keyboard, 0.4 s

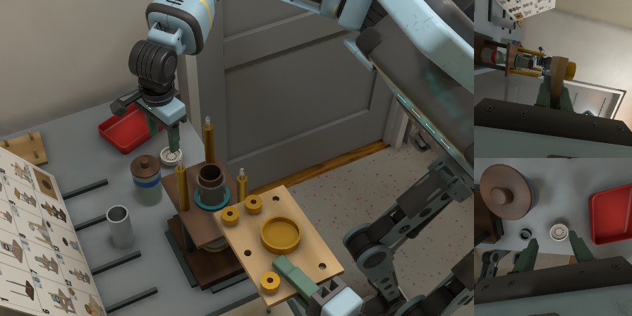R -163 969 901, 0 100 0, -71 0 71, 56. L 56 757 453, -64 0 77, 0 -100 1, 10. Camera 1066, -1 75 66, 100 1 0

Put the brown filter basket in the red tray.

R> a2 r74 s57 e5 L> x10
